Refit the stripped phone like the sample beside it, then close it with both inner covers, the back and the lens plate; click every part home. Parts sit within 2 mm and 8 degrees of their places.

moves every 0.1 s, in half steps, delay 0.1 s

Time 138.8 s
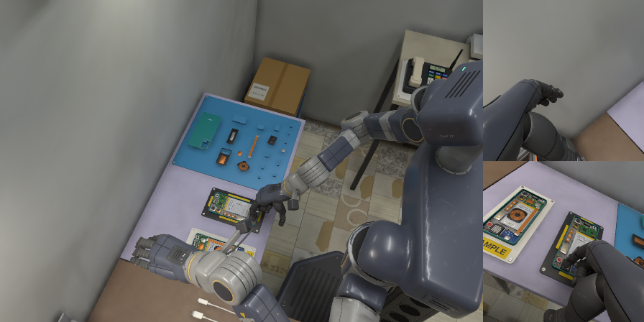C557 R533795392502595470406512531047t515503624i515589626m506543574r490540566l478539559e604766458 L473718330477597512585526454096t515512623i521394624m504394625r488393622l472396602e547715257

R503506500i499504500
R501492498i499504499
R495488494
R494488488i500500499
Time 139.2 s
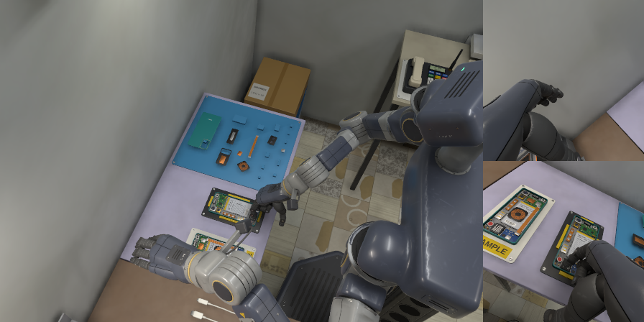C557 R533795391504595470406513530048t515503624i515590626m506543574r490540566l478539559e603766458 L473718330477597512585526454096t515512623i521394624m504394625r488393622l472396602e547715257

R496494485i500498500
R496502485
R497508490
R500512497
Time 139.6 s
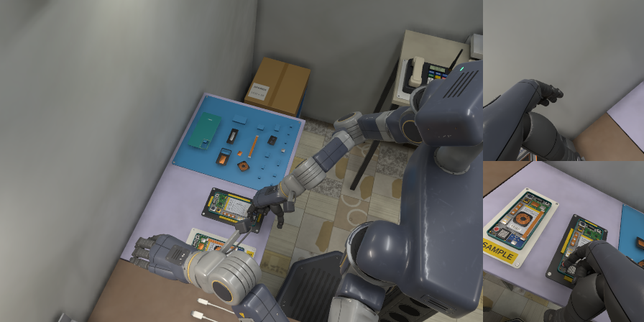C557 R531793388506595470406515530048t515503624i515591625m506543574r490540566l478539559e598766456 L473718330477597512585526454096t515512623i521394624m504394625r488393622l472396602e547715257

R504514501e505500504
R506516502
R506518502
R507522500i500501500
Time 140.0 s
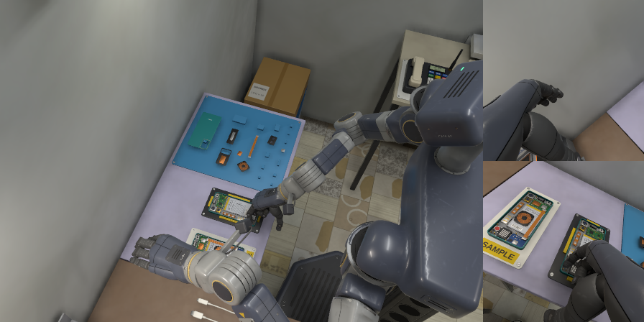C557 R531795388504595469406514530048t515503624i515590625m506543574r490540566l478539559e599766456 L473718330477597512585526454096t515512623i521394624m504394625r488393622l472396602e547715257

hold
hold
hold
Ri499501500
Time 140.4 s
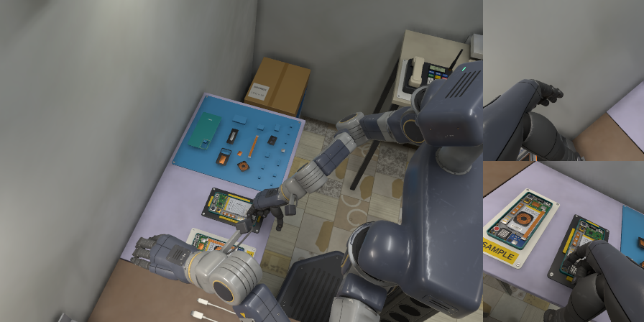C557 R531795388502595470405512530048t515503624i516590625m506543574r490540566l478539559e600766456 L473718330477597512585526454096t515512623i521394624m504394625r488393622l472396602e547715257

R506516499
R504504501
R499490502
R486484505i498501500
R477486508i499500500
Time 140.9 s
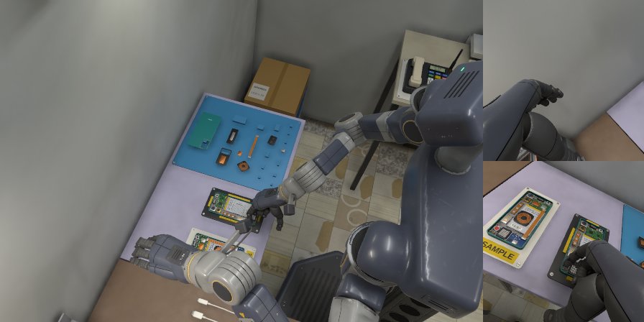C557 R531795388504595470406514530048t515503624i515591625m506543574r490540566l478539559e599766456 L473718330477597512585526454096t515512623i521394624m504394625r488393622l472396602e547715257

R473494513i500499500
R474502511
R485508506
R496512502
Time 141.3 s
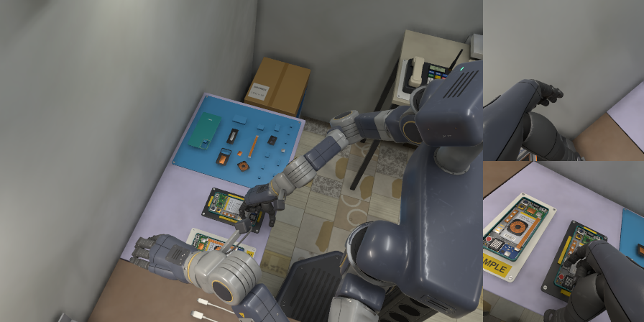C557 R524793390506595469406516530048t515503624i514590625m506543574r490540566l478539559e595764456 L473718330477597512585526454096t515512623i521394624m504394625r488393622l472396602e547715257

R502514501e503500502
R504516501
R507520500
R507522500i500501500
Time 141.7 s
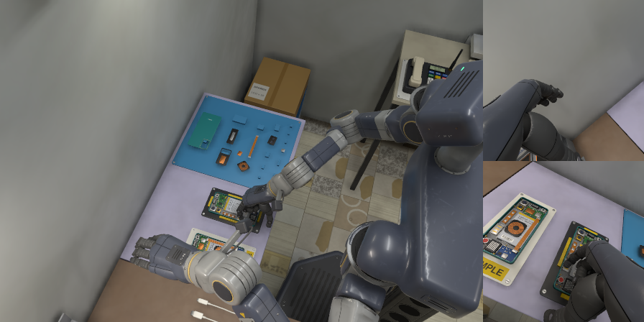C557 R523795390504595469406514530048t515503624i515589625m506543574r490540566l478539559e595764457 L473718330477597512585526454096t515512623i521394624m504394625r488393622l472396602e547715257

Ri500502501
hold
hold
Ri499504500
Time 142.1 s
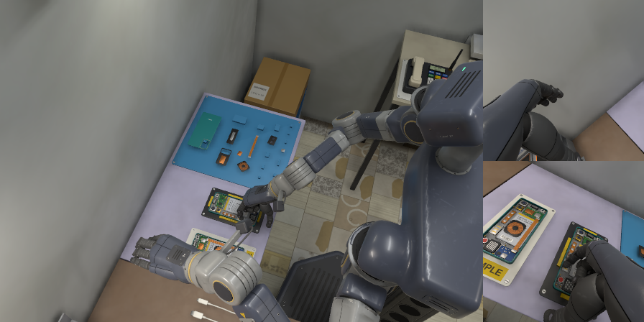C557 R523795390502595470405512530047t515503624i516588626m506543574r490540566l478539559e596764457 L473718330477597512585526454096t515512623i521394624m504394625r488393622l472396602e547715257

R507518498
R506506499
R500492500i499504499
R482486507i499504499
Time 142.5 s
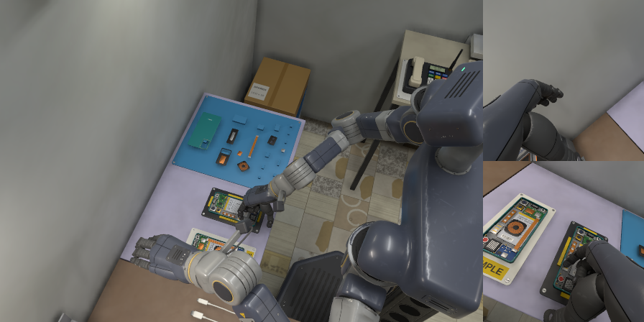C557 R524795390504595470406513530048t515503624i515590626m506543574r490540566l478539559e596764457 L473718330477597512585526454096t515512623i521394624m504394625r488393622l472396602e547715257

R469484512i500501500
R463492513i500498500
R465502514e479482504
R480510510
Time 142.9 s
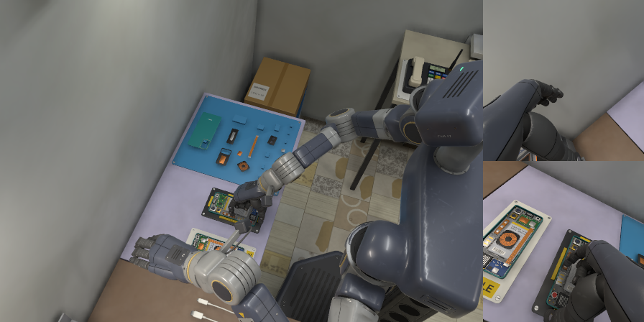C557 R516793393506595469406516530049t515503624i515591625m506543574r490540566l478539559e591761457 L473718330477597512585526454096t515512623i521394624m504394625r488393622l472396602e547715257

R495512504
R504514501
R507516500
R507520500
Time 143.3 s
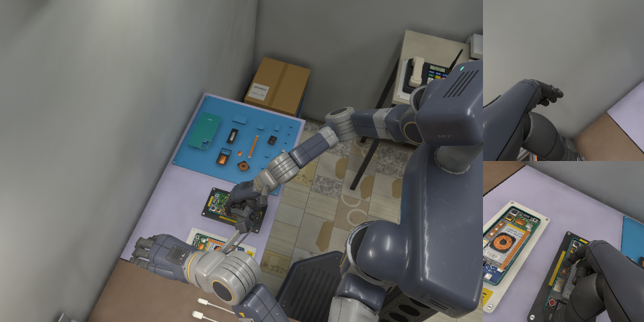C557 R514795393505595469406515530048t515503624i515590625m506543574r490540566l478539559e590760457 L473718330477597512585526454096t515512623i521394624m504394625r488393622l472396602e547715257

R507522500
hold
hold
hold
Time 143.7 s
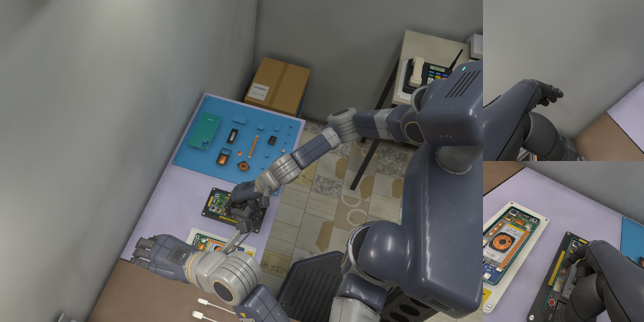C557 R514796394503595470406512530048t515503624i515589625m506543574r490540566l478539559e592761457 L473718330477597512585526454096t515512623i521394624m504394625r488393622l472396602e547715257

Ri499502501
R507516498
R504504498
R500492500i499503500
R485486506
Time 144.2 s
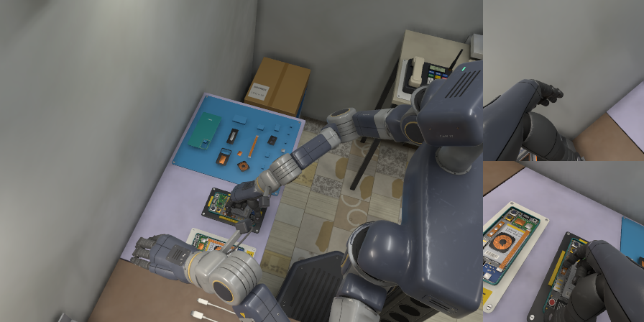C557 R514795393503595470406513530048t515503624i515590626m506543574r490540566l478539559e591761457 L473718330477597512585526454096t515512623i521394624m504394625r488393622l472396602e547715257

R472482514i500501500
R469490515i500499500
R471500516i501499500
R483508510e490490503
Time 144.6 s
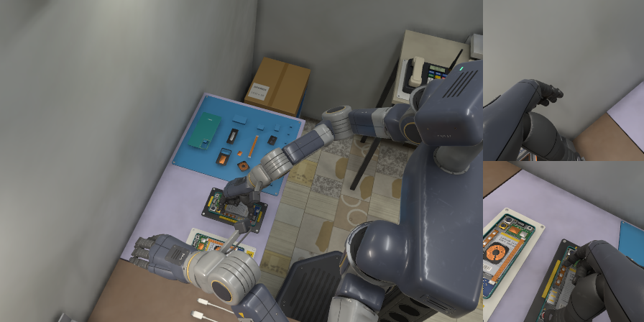C557 R509793396506595469406515530049t515503624i514592626m506543574r490540566l478539559e587758457 L473718330477597512585526454096t515512623i521394624m504394625r488393622l472396602e547715257

R496510502
R503512502
R507516500
R507520500i499501499
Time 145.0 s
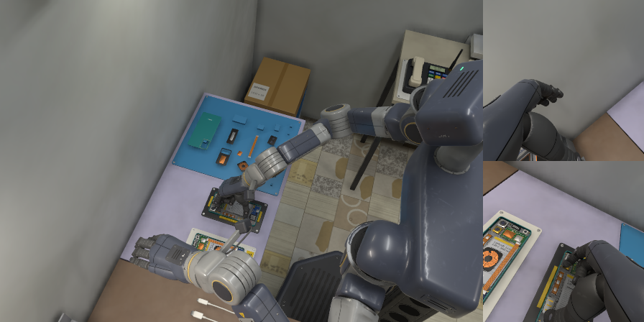C557 R506794397505595469406515530048t515503624i516590626m506543574r490540566l478539559e586757457 L473718330477597512585526454096t515512623i521394624m504394625r488393622l472396602e547715257

R507522500
R507522500
hold
hold
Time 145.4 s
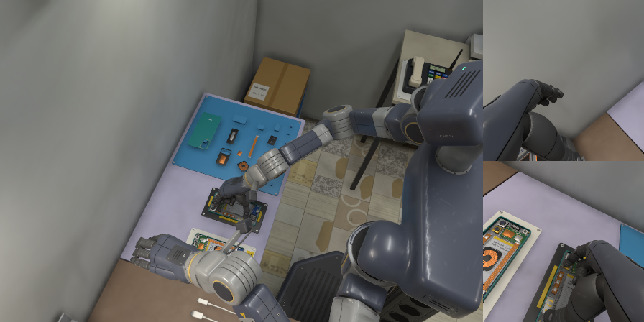C557 R506795397503595470405512530048t515503624i516590625m506543574r490540566l478539559e587758457 L473718330477597512585526454096t515512623i521394624m504394625r488393622l472396602e547715257

R506504499
R503490500i498501501
R495486504
R488486506
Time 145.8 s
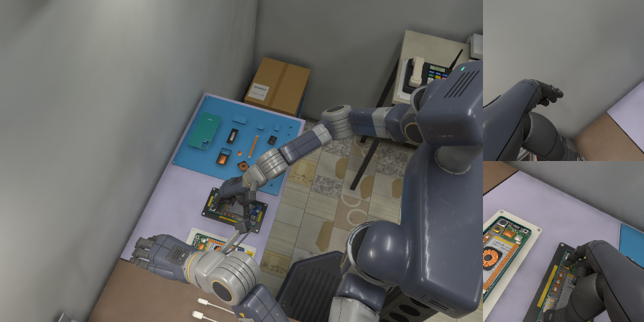C557 R506795397504595470406514530048t515503624i515591625m506543574r490540566l478539559e586758457 L473718330477597512585526454096t515512623i521394624m504394625r488393622l472396602e547715257

R485494506i501499500
R486502505
R492506504
R499508502
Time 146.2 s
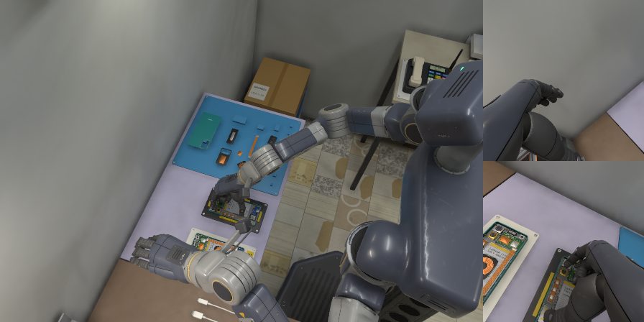C557 R503793398506595469406516530048t515503624i515590626m506543574r490540566l478539559e584756457 L473718330477597512585526454096t515512623i521394624m504394625r488393622l472396602e547715257

R504512501
R507516500i500501500
R507520500
R507522500
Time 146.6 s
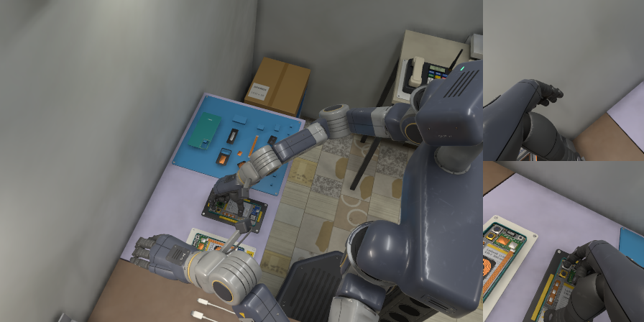C557 R502794398504595469406514530048t515503624i515590625m506543574r490540566l478539559e585757456 L473718330477597512585526454096t515512623i521394624m504394625r488393622l472396602e547715257

R507522500
hold
hold
R506506499i499502500e490492503
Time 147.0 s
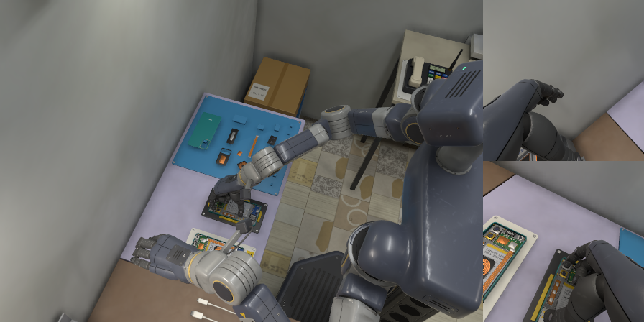C557 R502795398502595470405512530048t515503624i515589625m506543574r490540566l478539559e585757456 L473718330477597512585526454096t515512623i521394624m504394625r488393622l472396602e547715257

R503492502
R503488512
R505488524
R509494529
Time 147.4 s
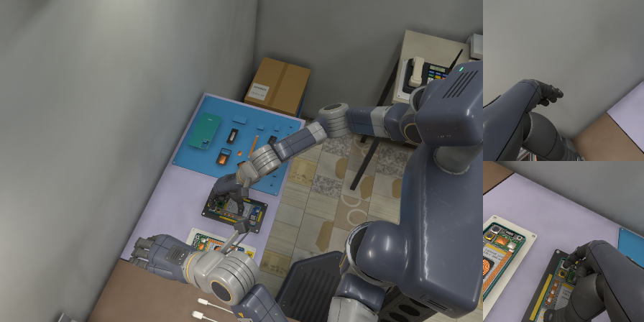C557 R502794399505595470406515530048t515503624i515591625m506543574r490540566l478539559e584756457 L472718330477597512585526454096t515512623i521394624m504394625r488393622l472396602e547715257

R507500528i500499500
R504508518
R502512507
R503514500
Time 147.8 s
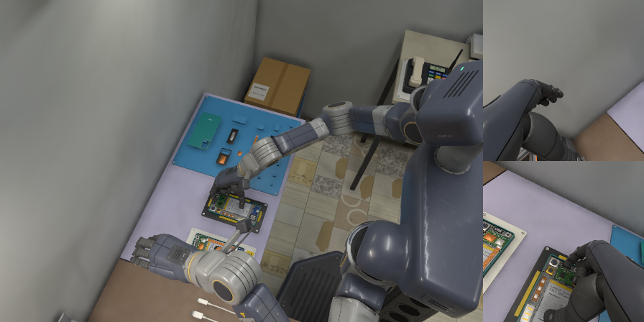C557 R503793404506595469406515530048t515503624i515591625m506543574r490540566l478539559e587756459 L473718330477597512585526454096t515512623i521394624m504394625r488393622l472396602e547715257

R506516499
R508518499i501501500
R508522499
hold
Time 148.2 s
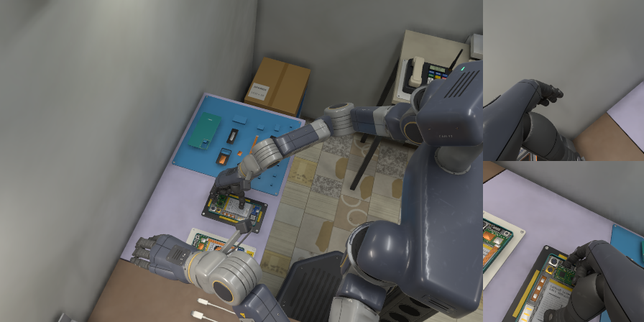C557 R503795405504595469406514530048t515503624i515590625m506543574r490540566l478539559e588758459 L473718330477597512585526454096t515512623i521394624m504394625r488393622l472396602e547715257

hold
R504504498
R503492500e486486505
R504486508
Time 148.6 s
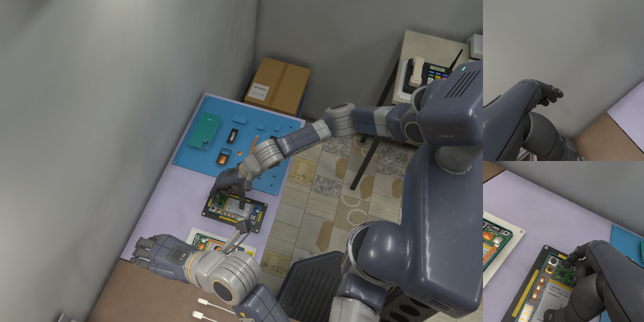C557 R503795405503595470406513531048t515503624i516590625m506543574r490540566l478539559e589758459 L473718330477597512585526454096t515512623i521394624m504394625r488393622l472396602e547715257

R507486518
R512492521
R512500521
R508506513
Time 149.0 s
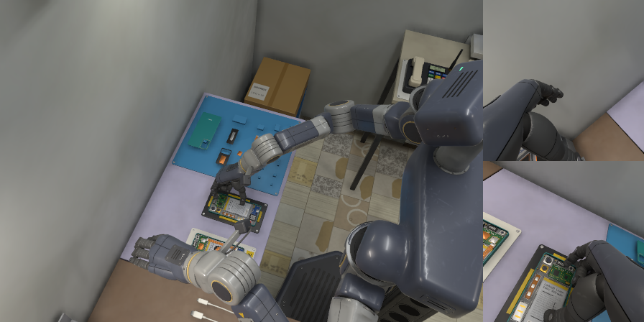C557 R503793407506595469406515530048t515503624i515591625m506543574r490540566l478539559e589756461 L473718330477597512585526454096t515512623i521394624m504394625r488393622l472396602e547715257

R502510507
R502514501
R506514499
R507518500
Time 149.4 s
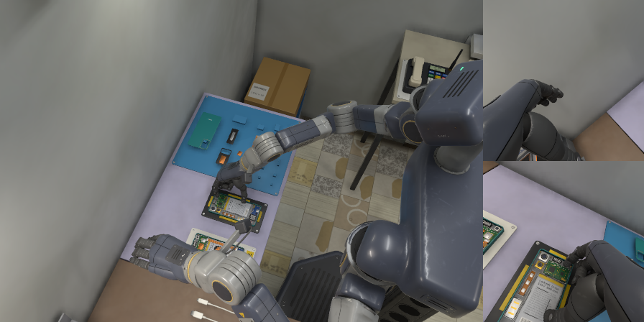C557 R504795410506595469406515530048t515503624i515590625m506543574r490540566l478539559e591757462 L473718330477597512585526454096t515512623i521394624m504394625r488393622l472396602e547715257

R507520500
R506520499i499501500
R506520499
hold
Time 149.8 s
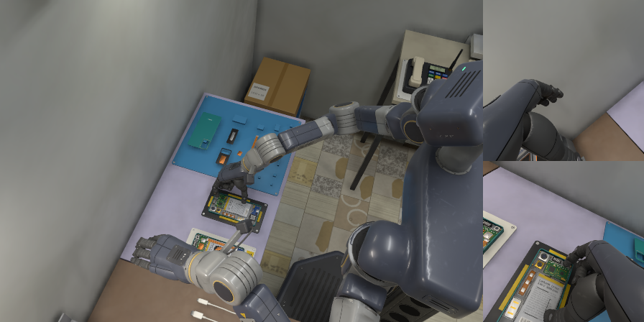C557 R504795410503595470406512530048t515503624i516590625m506543574r490540566l478539559e592758461 L473718330477597512585526454096t515512623i521394624m504394625r488393622l472396602e547715257

Ri498501500
R506516499
R506504499i498502501
R504492498
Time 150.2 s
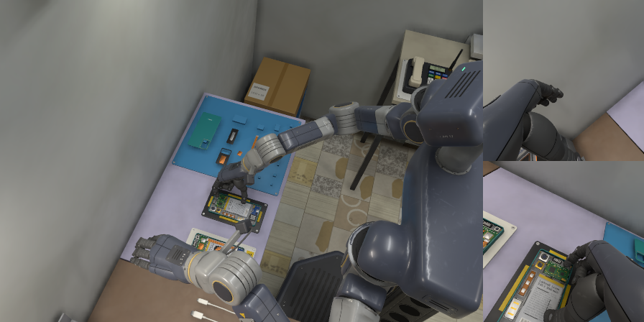C557 R504795410503595470405512530048t515503624i515590625m506543574r490540566l478539559e592758461 L473718330477597512585526454096t515512623i521394624m504394625r488393622l472396602e547715257

R507486490
R513486482e492492501
R519494477i501499499e496498499
R518502479
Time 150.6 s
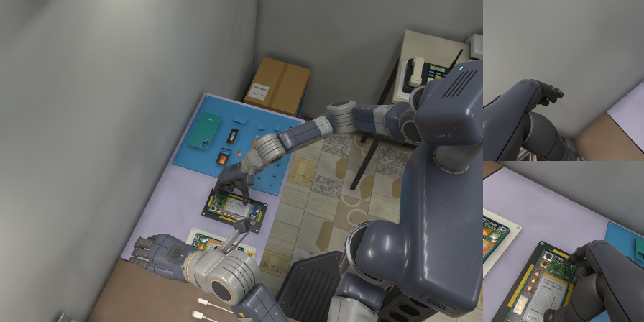C557 R506793407506595469406515530049t515503624i514591626m506543574r490540566l478539559e590757461 L473718330477597512585526454096t515512623i521394624m504394625r488393622l472396602e547715257

R511510488
R505514496
R504520501
R506522502
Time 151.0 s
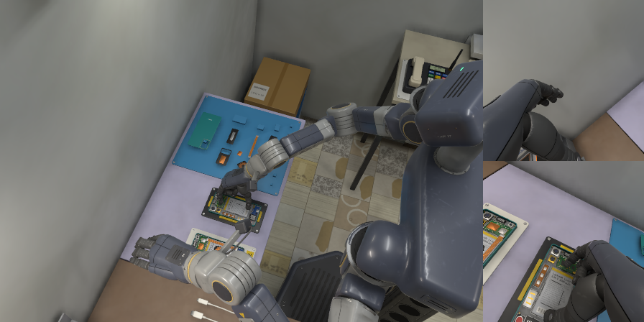C557 R508795404505595469406515530048t515503624i515590625m506543574r490540566l478539559e591759460 L473718330477597512585526454096t515512623i521394624m504394625r488393622l472396602e547715257

R510530500
R510534500i500501501
R508534499
Ri499501501
